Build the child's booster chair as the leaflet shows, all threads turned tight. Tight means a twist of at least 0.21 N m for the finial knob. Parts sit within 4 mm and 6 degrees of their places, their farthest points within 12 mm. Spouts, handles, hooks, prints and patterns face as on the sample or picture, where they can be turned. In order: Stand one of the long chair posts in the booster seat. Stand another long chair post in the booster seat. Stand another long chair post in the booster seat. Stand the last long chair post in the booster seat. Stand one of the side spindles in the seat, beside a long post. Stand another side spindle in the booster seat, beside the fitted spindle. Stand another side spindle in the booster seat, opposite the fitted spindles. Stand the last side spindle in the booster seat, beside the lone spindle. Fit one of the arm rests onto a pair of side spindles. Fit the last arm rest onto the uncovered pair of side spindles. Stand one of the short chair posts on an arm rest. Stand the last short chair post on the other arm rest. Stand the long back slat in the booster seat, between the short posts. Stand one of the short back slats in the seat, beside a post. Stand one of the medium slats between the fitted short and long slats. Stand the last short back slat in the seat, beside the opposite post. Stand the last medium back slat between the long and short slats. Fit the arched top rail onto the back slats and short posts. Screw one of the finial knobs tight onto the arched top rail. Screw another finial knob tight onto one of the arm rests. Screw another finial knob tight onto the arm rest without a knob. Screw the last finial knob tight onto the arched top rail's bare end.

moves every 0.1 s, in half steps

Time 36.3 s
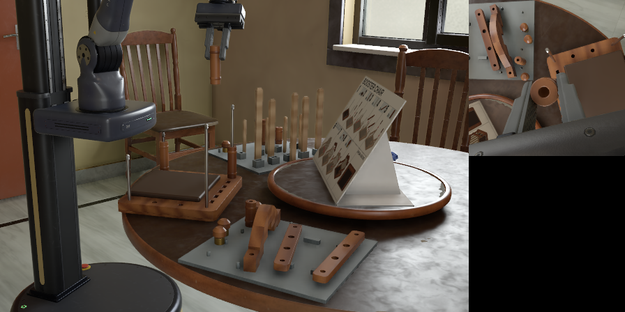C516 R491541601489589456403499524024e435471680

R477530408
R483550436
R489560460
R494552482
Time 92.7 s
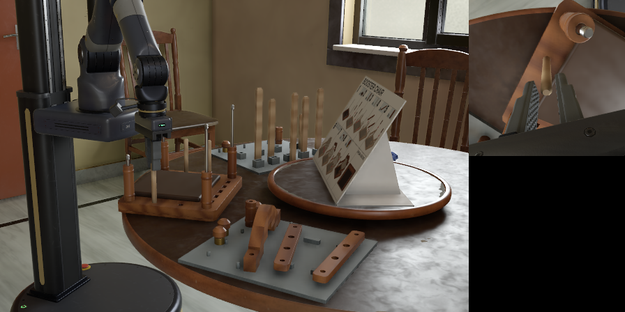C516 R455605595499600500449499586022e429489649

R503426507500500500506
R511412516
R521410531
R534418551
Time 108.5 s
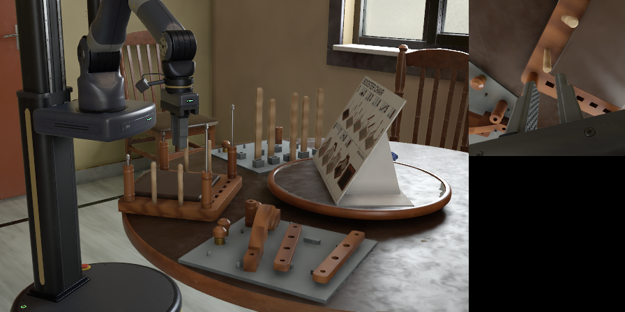C516 R472591591499600500449500586021e435489652

hold
hold
B500498501
B500494504
B500489508
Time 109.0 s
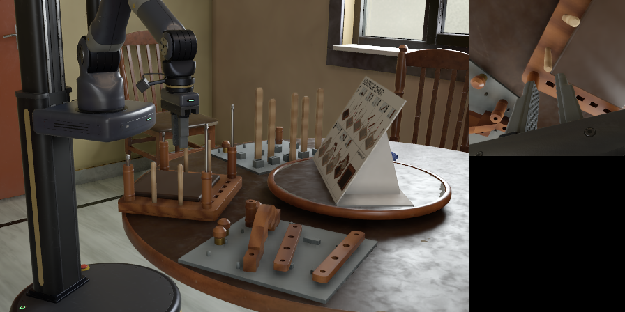C516 R472591590499600500448500585021e434489652

B500482512
B500476515
B500470519
B500465523
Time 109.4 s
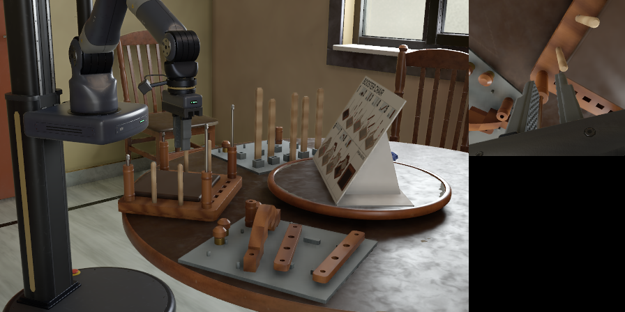C516 R474591584499600500444500583021e433489645

B500460527
B500455530
B500450533
B500445536
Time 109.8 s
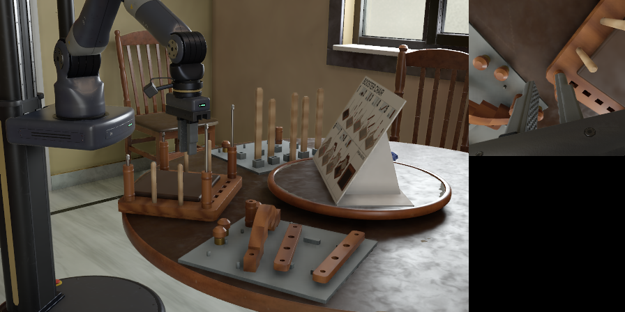C516 R478591574499600500436500577021e432489632

B501441539
B501438541
B501436543
B501433544
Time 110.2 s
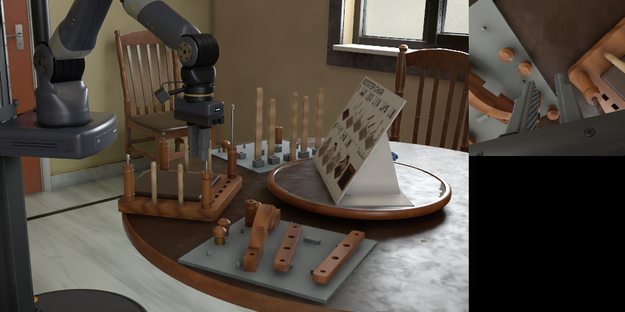C516 R486591561499600500427500568021e433489613

B501430546
B501428548
B502428548
B502427548
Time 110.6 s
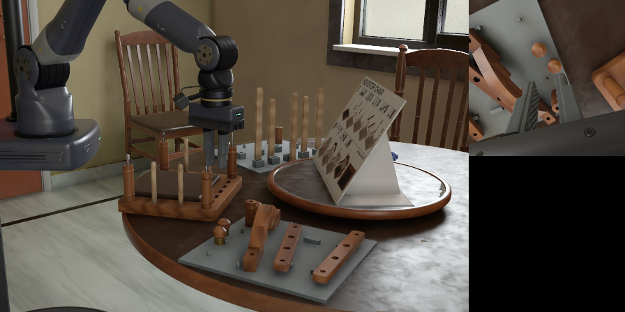C516 R496591548499600500418500557021e436489592

B502426549
B501428548
B501428548
B501429547
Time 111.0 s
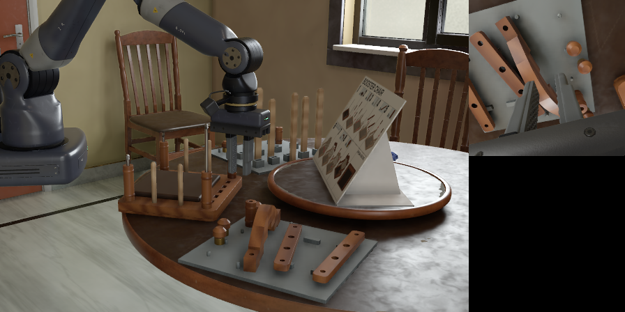C516 R508591536499600500410500544021e442489570

B502432544
B502435543
B501438541
B500441539
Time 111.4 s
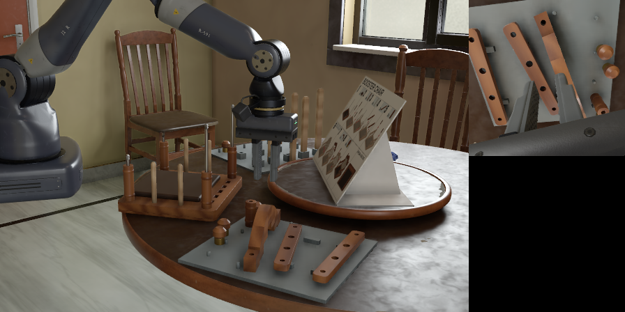C516 R521591527499600500405500532021e451489552

R497498501 B500445537
B501450534
B501454530
B500458527
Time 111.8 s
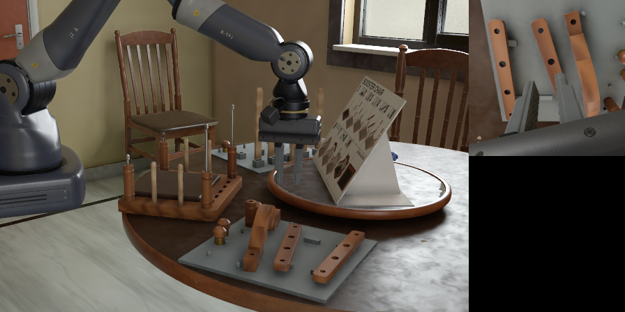C516 R531591522499600500403499522021e459489539

B499464524
B500469521
B500475516
B500481513
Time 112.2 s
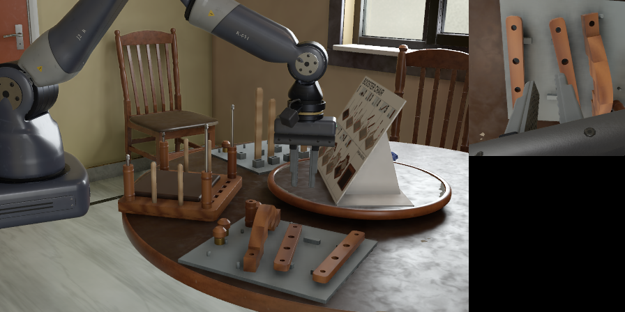C516 R537591518499600500401499517021e465489531

B500488508
B500493504
hold
hold
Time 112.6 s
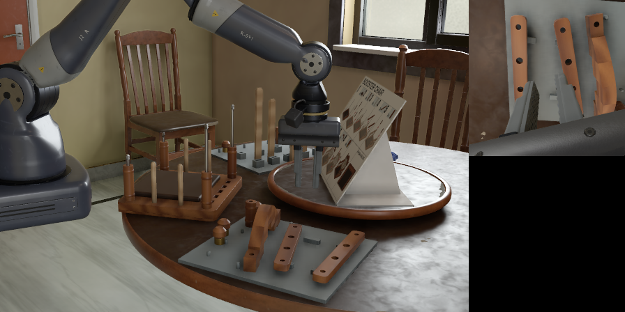C516 R538591518499600500401499515021e467489529

hold
hold
hold
R505496503500504500524
R514498504500508500500
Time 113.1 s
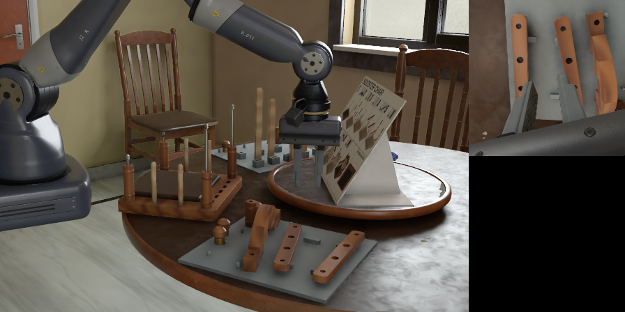C516 R539591519499600500402500517029e467489529

R527510510500514500500
R539524512500522500500
R553538516500528500500
R558554519501530498500
